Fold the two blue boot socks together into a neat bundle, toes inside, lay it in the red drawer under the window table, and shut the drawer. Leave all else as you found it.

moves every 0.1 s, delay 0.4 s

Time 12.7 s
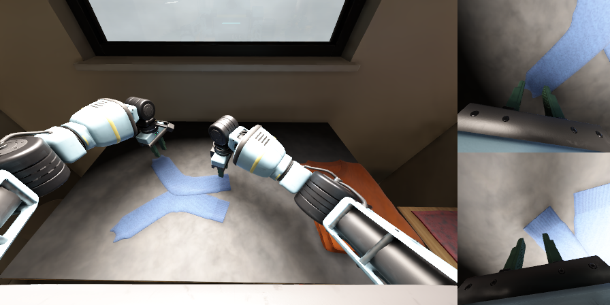C545 R488627341497600502468501405036e552584291 L419626364501600500470500405036e401558290 E500546

hold
hold
R502509500 L502508502
R504518500 L505517503
R503520500 L504520503500501499500
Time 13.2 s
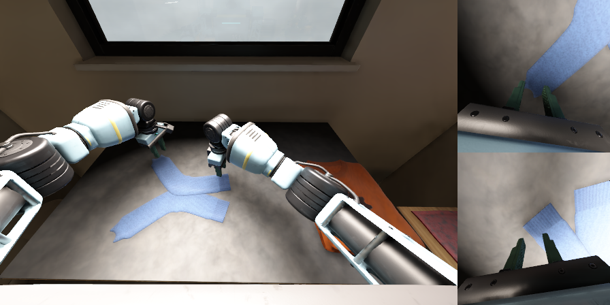C545 R488627342500600500469500405036e546580291 L418627365500600500469500405036e402559291 E500546

R501515501 L501516502
R500512500 L500512500
R500511500 L500510499
R500506500 L500506500
hold
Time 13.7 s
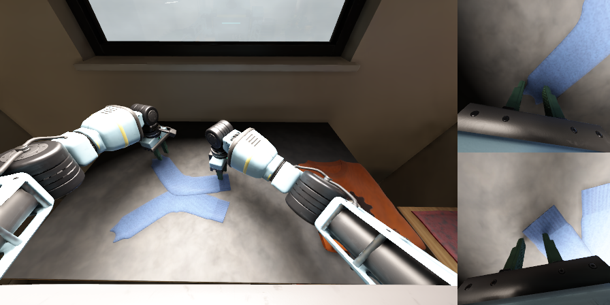C545 R488634342500600500468500405036e546583290 L420634366501600500468500405036e406563291 E500546

hold
hold
L500502501
L500504501
hold
hold
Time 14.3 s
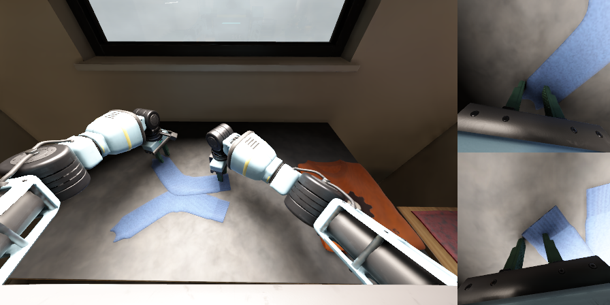C545 R488636343500600500469500405036e545584290 L420637366501600500468500405036e407565292 E500546

hold
L500502500
L500504500
hold
hold
R500503500501501500464 L500502500500500500464
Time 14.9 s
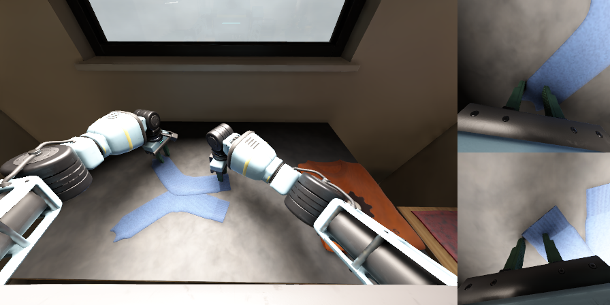C545 R488636343500600500469500405036e545584290 L420638366501600500468500405036e408565292 E500546

R500502500
L500501500
hold
hold
hold
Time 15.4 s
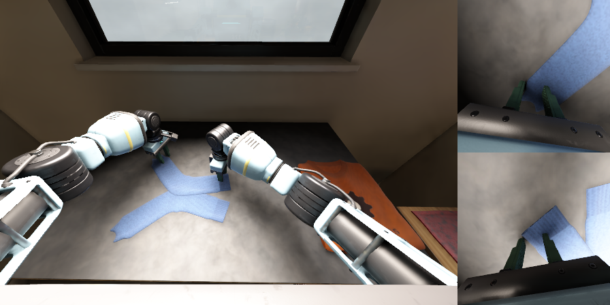C545 R488636342499600500468500405022e546584290 L420639366500600500468500405036e408565292 E500546

hold
R501501500
R501496499 L499496499
R500490498 L499489498
R498483496 L498483496
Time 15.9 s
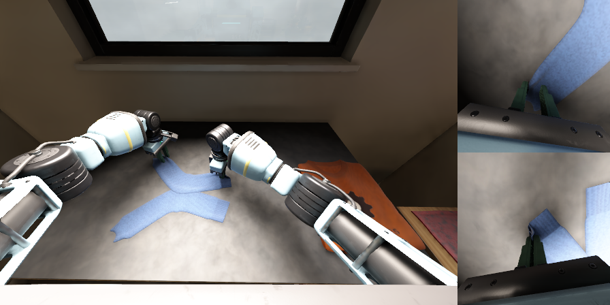C545 R488636342499600501468500405003e546584290 L420639366500600500468500405011e408565292 E500546

R497478494 L497478493
R497474491 L496474490e478484494
R497473490 L497472490e480482494
R498482493 L498482493
R499494497
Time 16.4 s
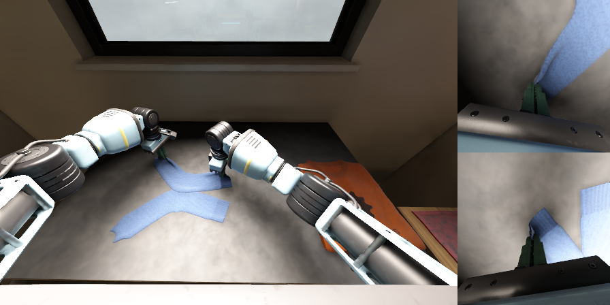C545 R488632341500600501468501405003e547583290 L419634365500600500468501405002e404563290 E500546

hold
hold
hold
hold
L500500500
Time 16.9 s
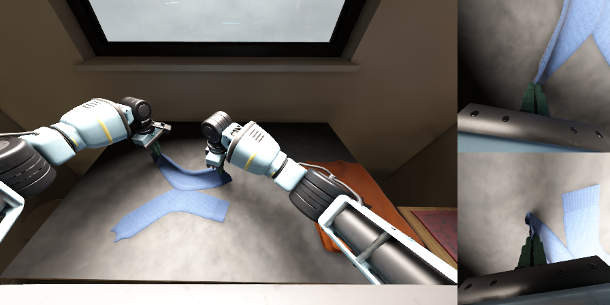C545 R487622338500600501468501405003e548582291 L418625361500600500468500405002e396557288 E500546

R498497501500498500500 L498497495500498500500
R494488501499493500500 L493488480500493500500
R491480501499488500500 L488480465500488500500
R489476501500486500500 L485477459499486500500
R489476502500486500500 L486477459499486499500
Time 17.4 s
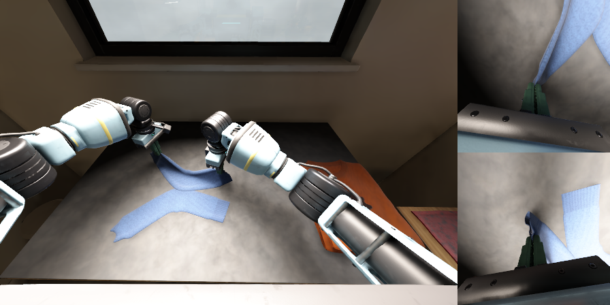C545 R487622338500600501468501405003e548582291 L418625361500600500468501405002e396557288 E500546

R490477503500486499500 L487477459499486499500
R489479500500486500500e493478506 L486478459499486500500e469488469
R489485495500486500500e499481506 L486480458499486500500e472488468
R493495491500486500500e504489505 L489489457499485500500e475493468
R498509487499486500500e509500502 L495508461499485500500
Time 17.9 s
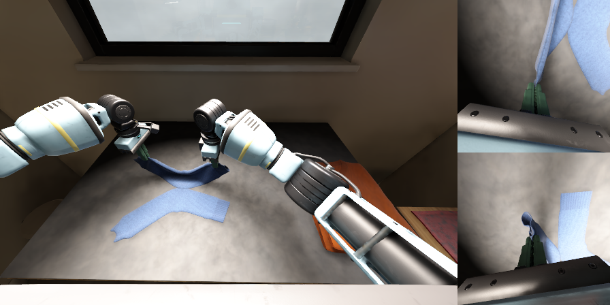C545 R482611339500600500491500400003e542572294 L412614342500600501490501400002e375552272 E500546

R502518484499488500500e513510500 L500523465499487500500
R504523476499493500500 L504527467
R506522469 L506524467
R507520466 L506521466
R506522466e520516496 L506522466
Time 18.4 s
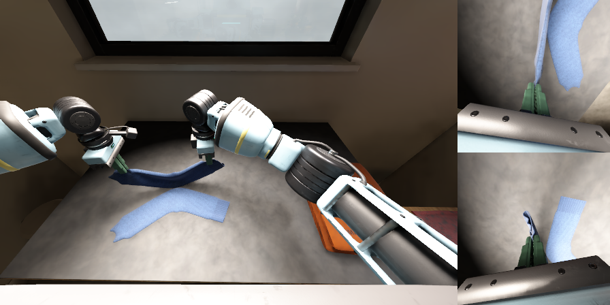C545 R478608334501600500517500401002e545569296 L408610321500600500517500401002e363550257 E500546

R506524467e519511497 L507523468
R506525469e516514494 L506525470
R505525472 L505526472
R504525475 L505525476
R504522480 L504522481500499499500
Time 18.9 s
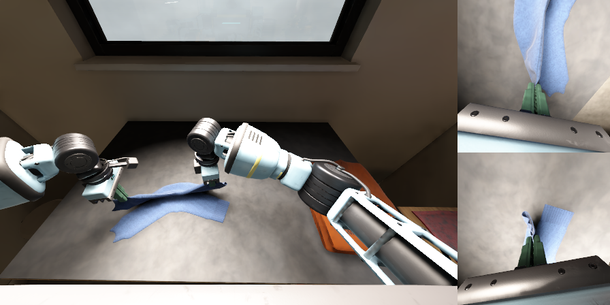C545 R481619319500600500520500402002e554578294 L411621304500600500520500402002e359553248 E500546

R503517486500499500519 L503517486500499499520
R501509492 L501509492
L501503497
R500500499 L500500499
R501500496 L501500496
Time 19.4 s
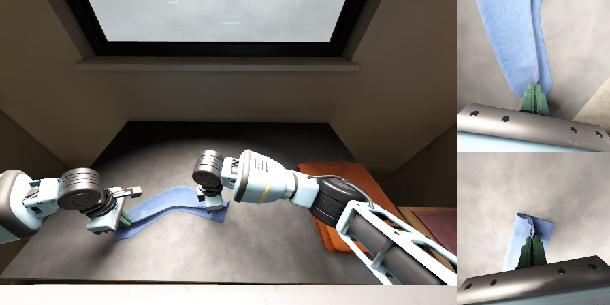C545 R485633304501600500520500402003e561588289 L414635289500600500521500402003e357557242 E500546

R503500486 L502500487
R504497479 L504498479
R504490480 L504490479
R503483485e505489506 L503482485
R502477491e504478512 L502477490
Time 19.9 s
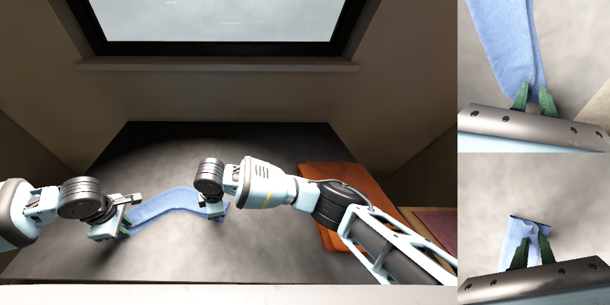C545 R485634301501600500521500402021e562589288 L414637286500600500521500402022e357557241 E500546

R504474496500501500523e506472514 L500479495499496500540
R514472503e515468514 L499487500498481500540
R525472510501499501500e528472509 L498495505498467499536
R536481516506495504500e543483500 L498499507498462499500
R542491519512492507500e556491491 L498500507498461498500
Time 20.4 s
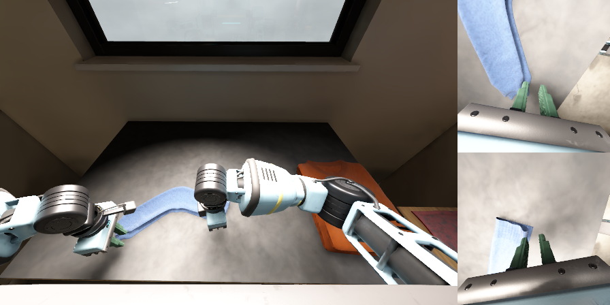C545 R487626293500600500521500402021e564582292 L416629278501600500521500402022e355554235 E500546

R545495521515490508500 L498499506498461498500
R544494521517489509500 L497499506498461498500
R544494521518489509500e564501466 L498499507498461497500
R544493521518489509500 L498499507499461497500
R544493521517490509500 L498499507500462498500
